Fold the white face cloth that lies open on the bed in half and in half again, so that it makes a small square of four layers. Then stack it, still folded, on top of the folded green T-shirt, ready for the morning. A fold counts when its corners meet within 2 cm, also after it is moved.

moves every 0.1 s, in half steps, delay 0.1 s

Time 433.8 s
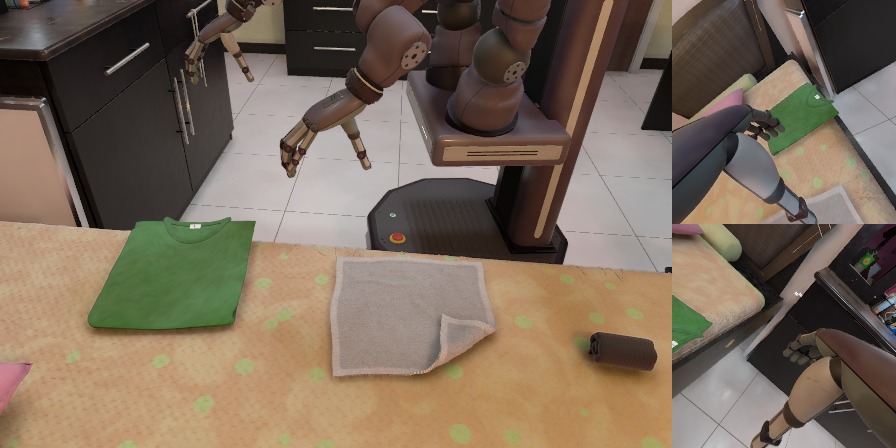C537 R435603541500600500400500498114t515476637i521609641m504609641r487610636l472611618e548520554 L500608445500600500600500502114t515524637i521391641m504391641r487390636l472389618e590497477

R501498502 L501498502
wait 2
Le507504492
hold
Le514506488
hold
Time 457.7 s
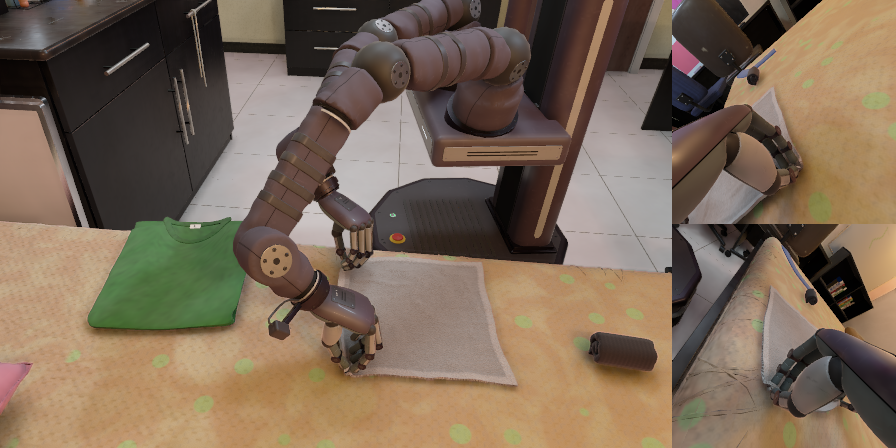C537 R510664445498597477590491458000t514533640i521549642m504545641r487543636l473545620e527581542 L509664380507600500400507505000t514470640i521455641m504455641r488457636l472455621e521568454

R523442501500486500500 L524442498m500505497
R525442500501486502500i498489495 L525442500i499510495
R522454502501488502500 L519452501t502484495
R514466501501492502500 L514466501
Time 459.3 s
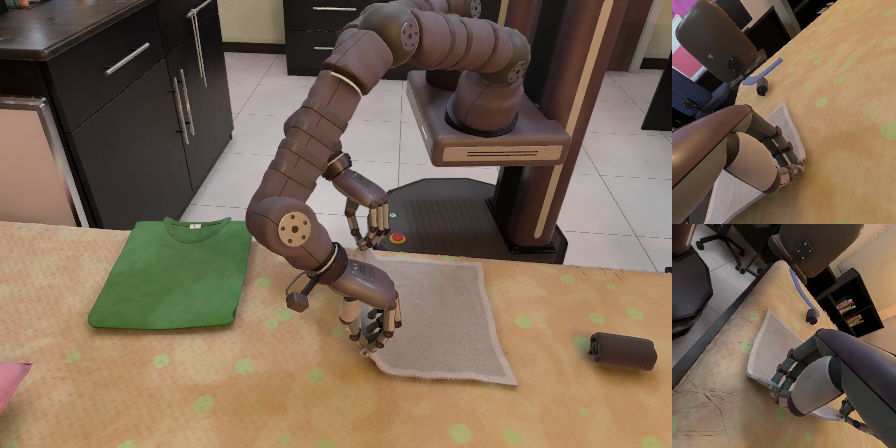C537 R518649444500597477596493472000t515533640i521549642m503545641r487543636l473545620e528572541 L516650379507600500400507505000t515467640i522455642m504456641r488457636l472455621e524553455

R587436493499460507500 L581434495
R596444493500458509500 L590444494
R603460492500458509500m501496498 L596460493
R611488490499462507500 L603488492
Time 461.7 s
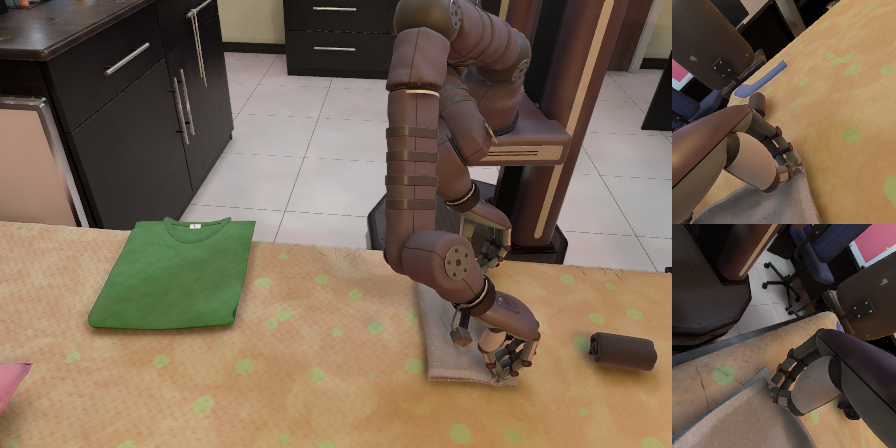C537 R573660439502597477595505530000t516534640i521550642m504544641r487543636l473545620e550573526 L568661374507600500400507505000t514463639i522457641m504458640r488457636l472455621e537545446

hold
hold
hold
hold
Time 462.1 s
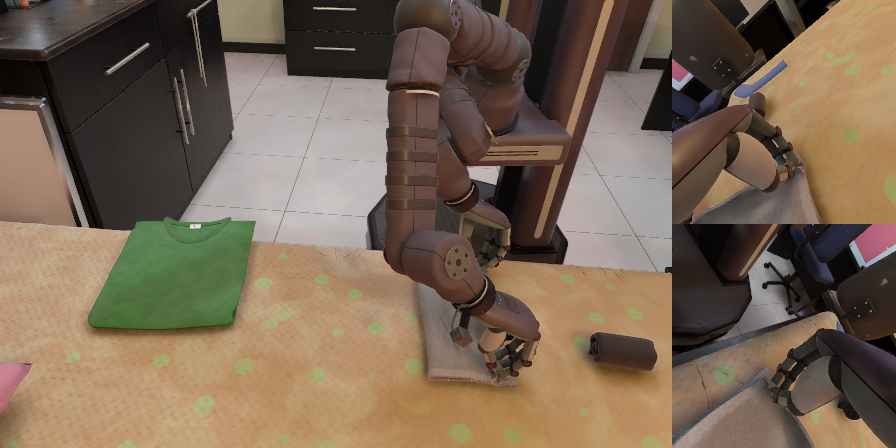C537 R573660439502597477595505530000t516534640i521550642m504544641r487543636l473545620e549573527 L568661374507600500400507505000t513462639i522457641m504458640r488457636l472455621e537545446

hold
Rt500508497i499495497m500503499r499506501l499506501 Lt502497498i499500498m500496500r499494501l499494501
Rt499492499i500510499m500514500r500513500l500514501 Lt502512501i501487501m500483502r500487500l499483501
Rt499480500i500518499m500520500r499525500l499523501 Lt501524502i500474501m500478502r499475500l499472500
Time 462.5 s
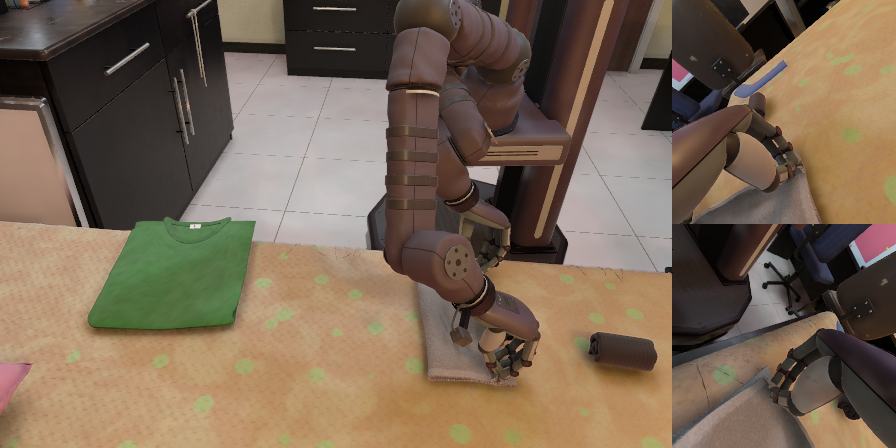C537 R573660439502597477595505530000t516534640i521550642m504544641r487544636l472546621e549573527 L568661374507600500400507505000t514462638i522456641m504457640r487456636l472454621e537545446

Rt500477500i500521499m500524500r500519500l500518500 Lt501525501i500481500m500477500r500481500l500479499
Rt500484500m500516500r501511499l501511499 Lt500519500i499484499m500485499r501489499l501488499
Rt500494499i500506499r501508499l501509499 Lt500507499r501492499l501495499
Rt500499500i500501500 Lt500501500
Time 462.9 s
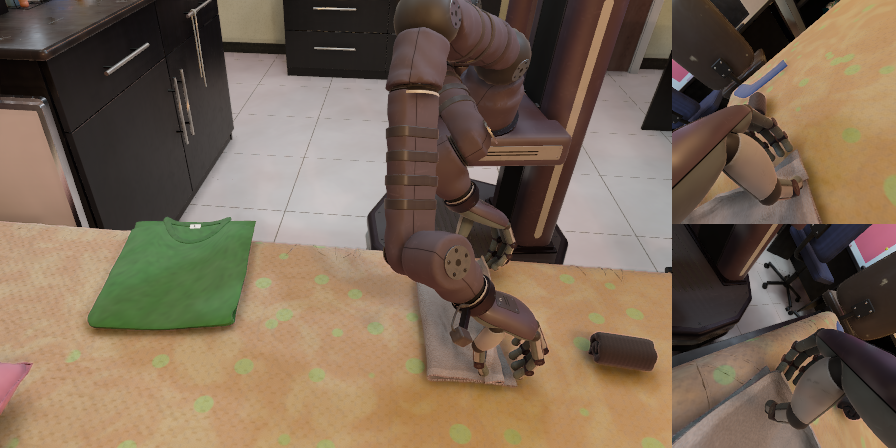C537 R573660439502597477595505530043t515513640i521571641m504570640r487567636l472569621e549573527 L568661374507600500400507505040t515487639i522433641m504431640r487433636l472427621e537545446

hold
hold
hold
hold
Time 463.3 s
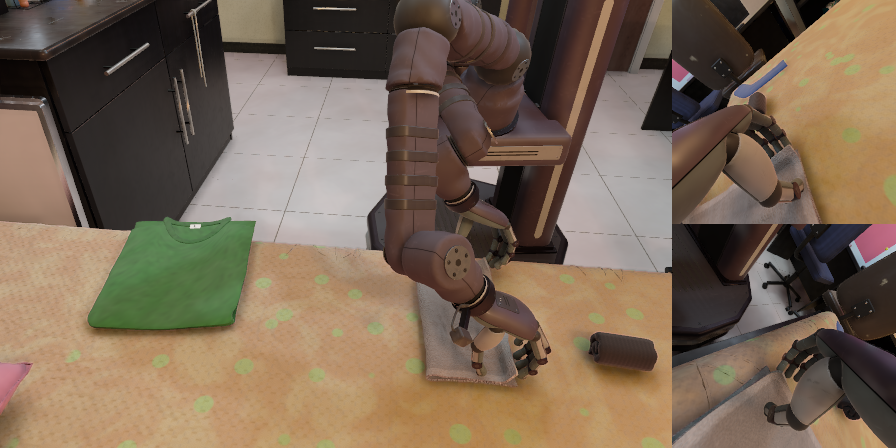C537 R573660439502597477595505530045t515512640i521572641m504572640r488573636l473575621e549573527 L568661374507600500400507505045t515488639i521428640m504428640r488427636l472424620e537545446

hold
Le510498493
Le519492489
Le528488485
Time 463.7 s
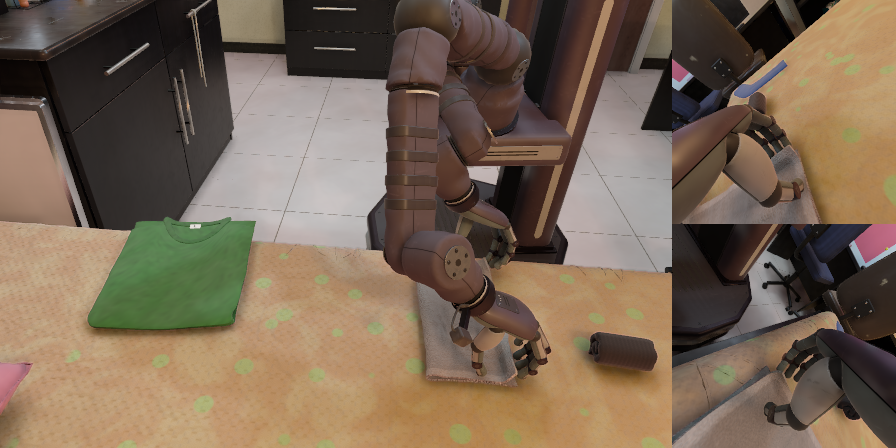C537 R573660439502597477595505530045t515512640i521572641m504572640r488573636l473575621e549573527 L568661374507600500400507505045t515488639i521428640m504428640r488427636l472424620e537545446

R507498505 L505496497
R517496511 L516496491
R529490520 L526490481
R537480530 L535480472
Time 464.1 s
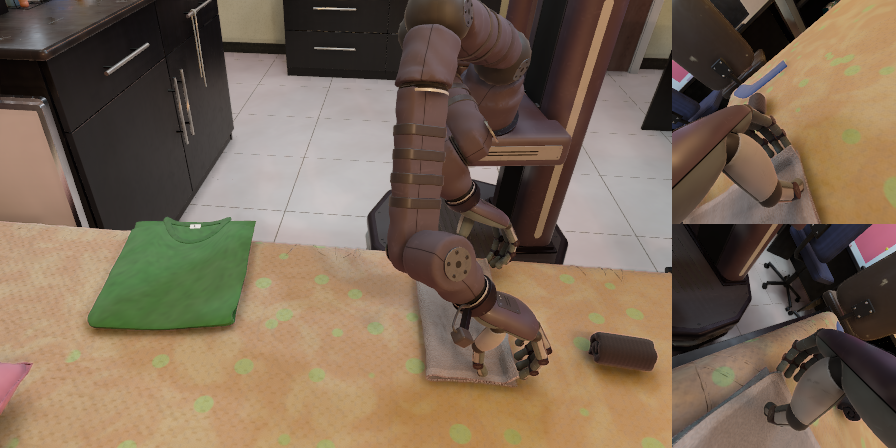C537 R574660439502597477595505530045t515512640i521572641m504572640r488573636l473575621e549572527 L569661373507600500400507505045t515488639i521428640m504428640r488427636l472424620e541543444

R532472530 L531472469e530494484
R522468527 L519468476e529488486
R508474519 L508472486e523488492
hold
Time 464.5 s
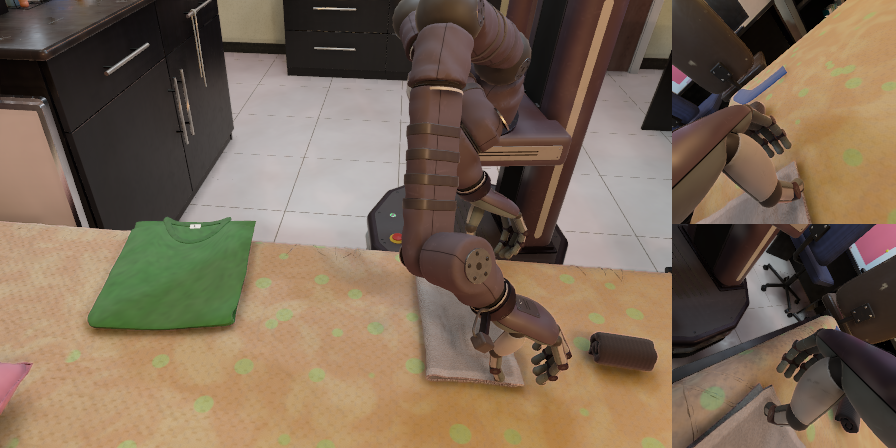C537 R579657444502597477595505530045t515512640i521572641m504572640r488573636l473575621e546565530 L574657368507600500400507505045t515488639i521428640m504428640r488427636l472424620e545542442

hold
L500496500
hold
hold
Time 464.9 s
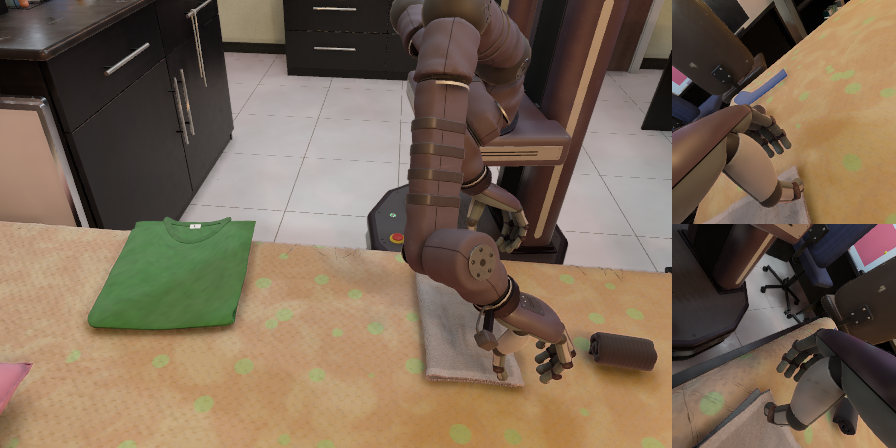C537 R579655445502597477595505530045t515512640i521572641m504572640r488573636l473575621e545563530 L574655367507600500400507505045t515488639i521428640m504428640r488427636l472424620e547541442

R503498501
R503490501e501496497 L501490502e501496497
R501478502e501484497 L501478502e501482497
R501460502e502466499 L501460502e501466497
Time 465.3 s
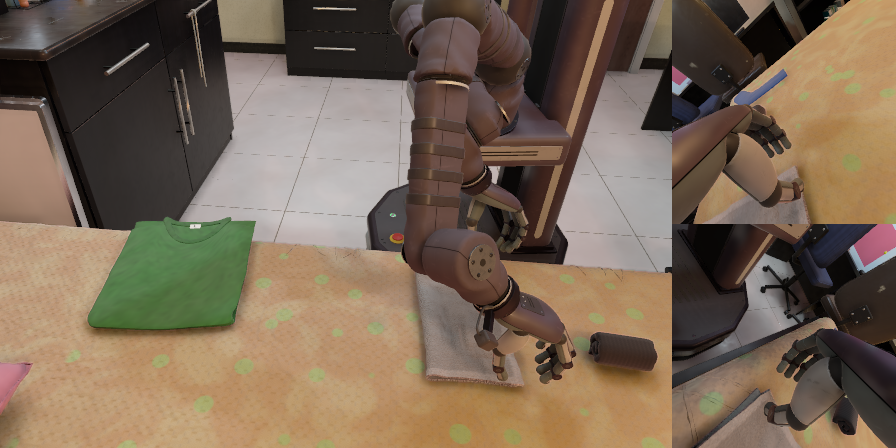C537 R580654445502597477595505530045t515512640i521572641m504572640r488573636l473575621e545563530 L574655367507600500400507505045t515488639i521428640m504428640r488427636l472424620e547541442

R501446502e502454499 L501446502e502454499
R501436502e502446499 L501436502e503446501
R501438502e502448499 L501438502e500446500
R501440502e502448499 L501438502e500446500
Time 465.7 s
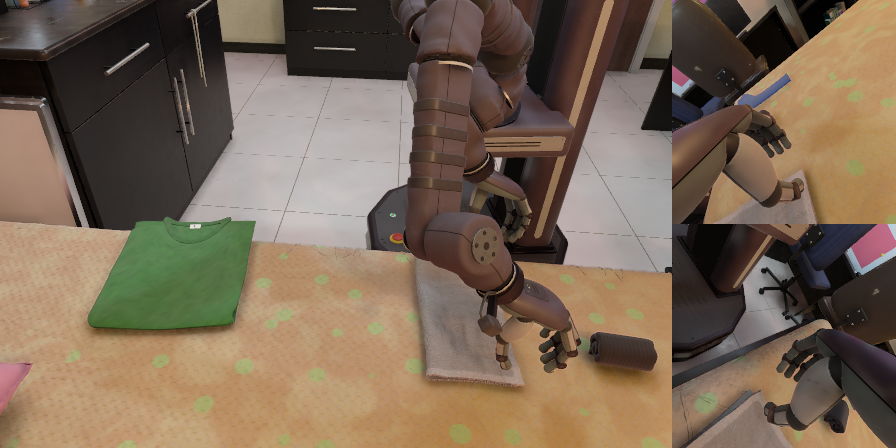C537 R580647445502597477595505530045t515512640i521572641m504572640r488573636l473575621e544556531 L574647367507600500400507505045t515488639i521428640m504428640r488427636l472424620e547533442

R501444502e504450498 L501444502e499450498
R501448502e504452498 L501448502e501452497
R501448502e504452498 L501448502e501454497
R501450502e504454498 L503448501e501454497
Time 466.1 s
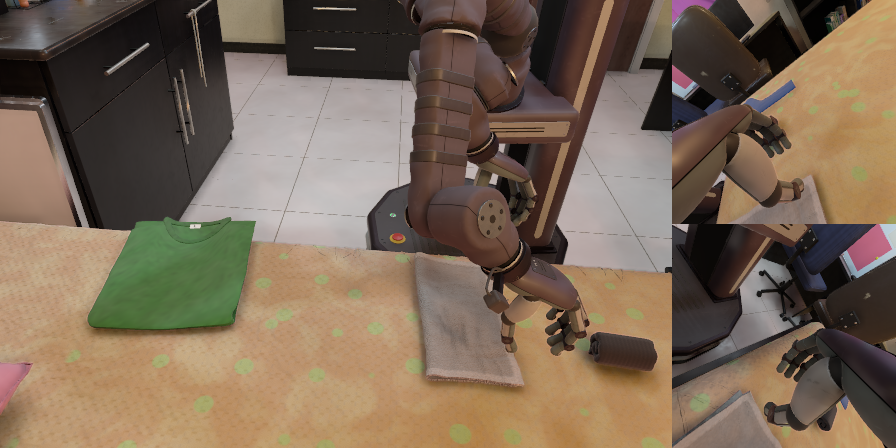C537 R579637445502597477595505530045t515512640i521572641m504572640r488573636l473575621e544547531 L574638367507600500400507505045t515488639i521428640m504428640r488427636l472424620e547524442

R501450502e504454498 L503448501e499454498
R501448502e503454496 L501448502e499454498
R501450502e503454496 L501450502e498454496
R501448502e503452496 L501448502e500452496
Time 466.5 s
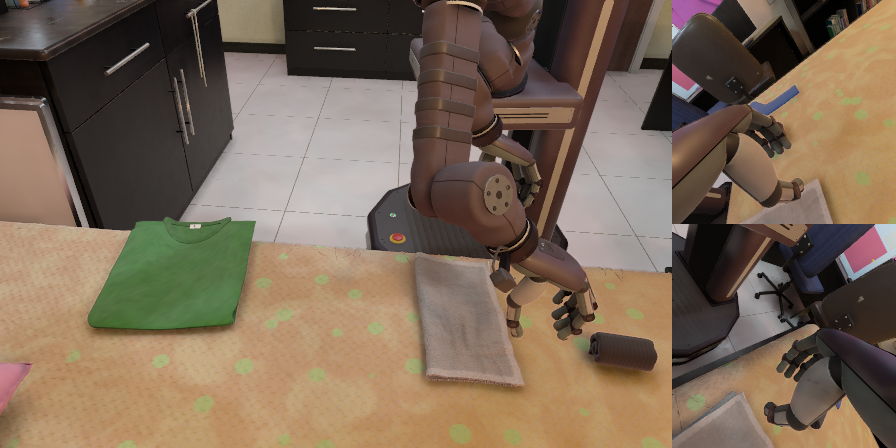C537 R579629445502597477595505530045t515512640i521572641m504572640r488573636l473575621e544538531 L574629367507600500400507505045t515488639i521428640m504428640r488427636l472424620e547516442

R501452502e503454496 L501452502e499454494
R501462502e504462495 L501462502e497464495
L501478502
hold
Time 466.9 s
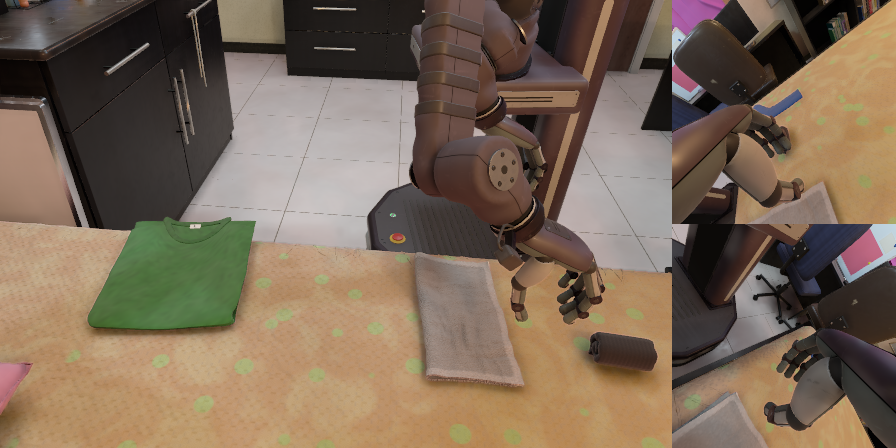C537 R579621445502597477595505530045t515512640i521572641m504572640r488573636l473575621e544530531 L574621367507600500400507505045t515488639i521428640m504428640r488427636l472424620e547507442

R503496501
hold
hold
hold
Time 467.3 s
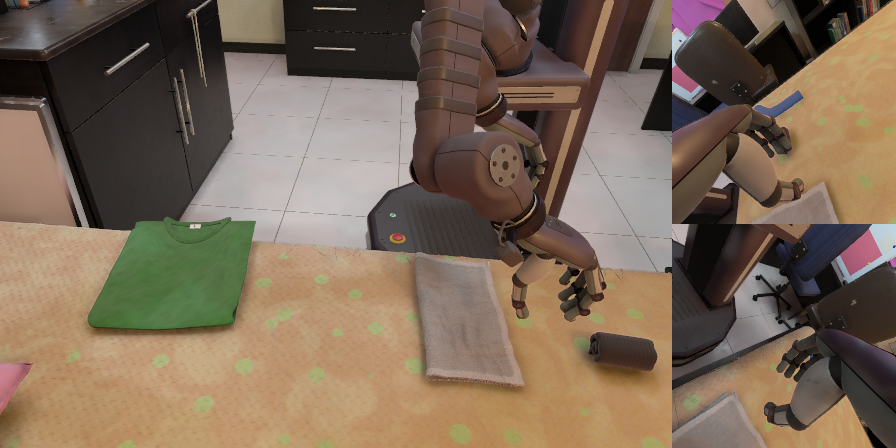C537 R579620445502597477595505530045t515512640i521572641m504572640r488573636l473575621e545529530 L574621367507600500400507505045t515488639i521428640m504428640r488427636l472424620e547506442

hold
R490498507500502500500 L499498507501504502500t500501500i500498500m500498500r500499500l500499500
R476496511499508498500 L497502515503508505500
R448496521500516496500 L494508531503518510500i500499500
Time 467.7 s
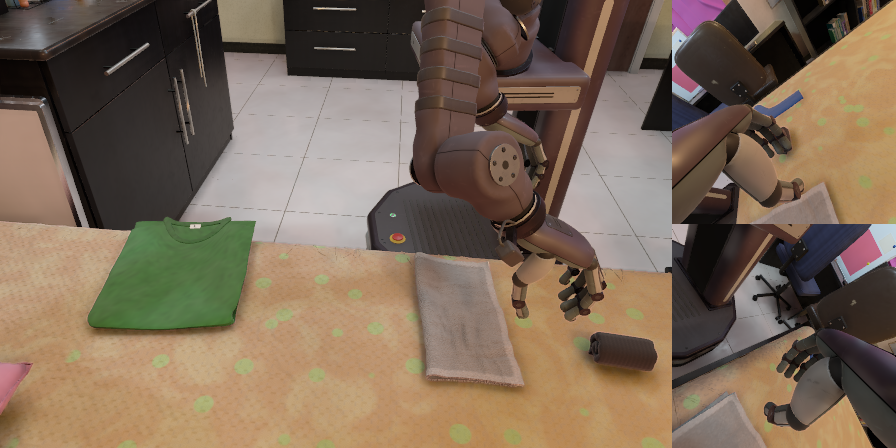C537 R579620445502597477595505530045t515512640i521572641m504572640r488573636l473575621e544529531 L574621367507600500400507505046t515488639i521428640m504428640r488427636l472424620e547506442

R420494530501524493500 L492514543505526513500
R388494541501532490500 L488518554507534517500
R365492548502540487500 L489520559508538519500
R349492557501544486500 L486520562509542520500
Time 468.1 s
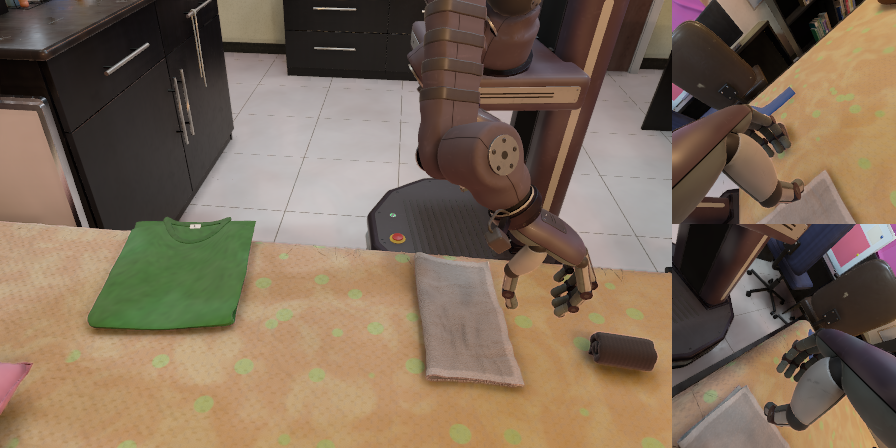C537 R568619449503597477598501518045t515512640i521572641m504572640r488573636l473575621e535527537 L572623374501600502402500518048t515489639i521427640m504426640r488426636l472424620e547501445

R341492564501546486500 L484522563509542520500
R342490574501546486500 L486522562509542520500
R349490587503546485500 L486522562509542520500
R359490597503548485500 L489522563511542519500
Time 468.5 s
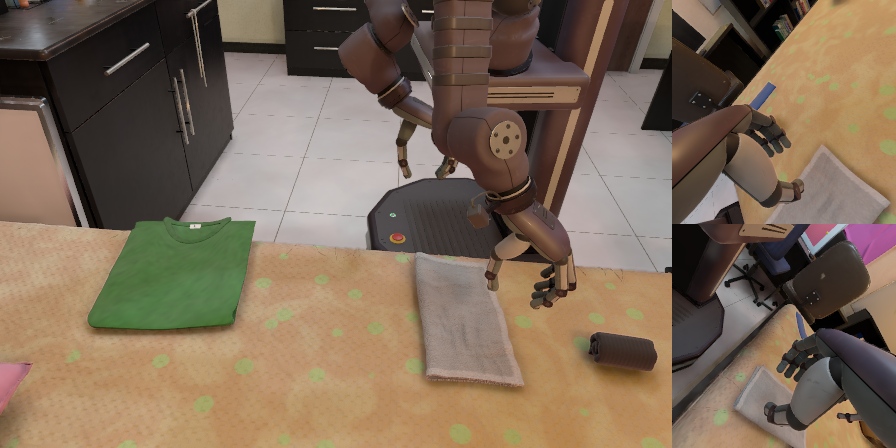C537 R541618459505597476599493492045t515512640i521572641m504572640r488573636l473575621e520525553 L569627384490599508410488541048t515489639i521427640m504426640r488426636l472424620e548495449

R373490605503550485500 L488524566511540521500
R390492612503554485500 L488526566510540522500
R400492618502556483500 L492528568509540520500
R410492628502556483500 L492528573505542513500
